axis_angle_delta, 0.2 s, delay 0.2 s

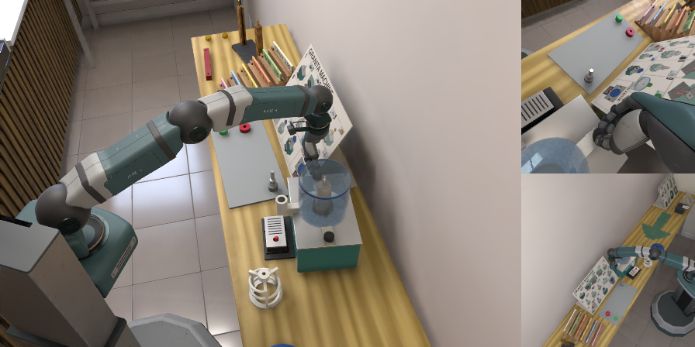R 515 -469 961, -50 -33 -80, 69 41 -60, 11, tips 15 33 125, 24 57 125, 7 61 126. Base. Camera -386 -654 1954, 63 25 -74, 31 -95 -6

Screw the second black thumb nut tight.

position: 0.1 -0.4 -0.1; rotation: -0.06 -0.12 -0.99 21.7; gripper: 0.0; thumb: 0.1 0.8 -0.2; index: -0.1 -0.4 -0.1; middle: -0.1 -0.5 -0.2
base: 0.0 0.0 0.0
